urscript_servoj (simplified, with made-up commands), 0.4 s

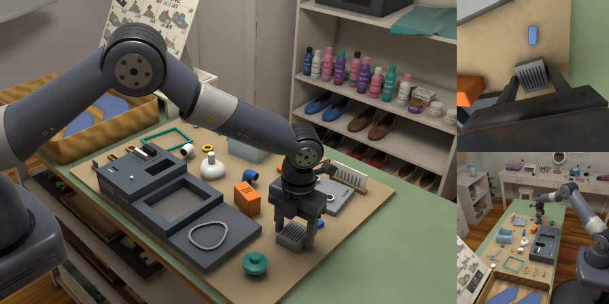R joints 41 67 51 0 61 -46, 520 -396 32, 0 0 -100, 9 -100 0, 64. Torso joints 538. Base. Camera -80 -790 716, 59 58 -56, 69 -72 -2
servoj([0.7109, 1.1705, 0.8946, -0.0017, 1.0705, -0.7966])
rq_move(107)
set_torso([0.538])
set_base([0.000, 0.000, 0.0000])

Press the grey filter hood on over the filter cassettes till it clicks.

servoj([0.7109, 1.1732, 0.8880, -0.0019, 1.0758, -0.7965])
rq_move(204)
set_base([0.000, 0.000, 0.0001])
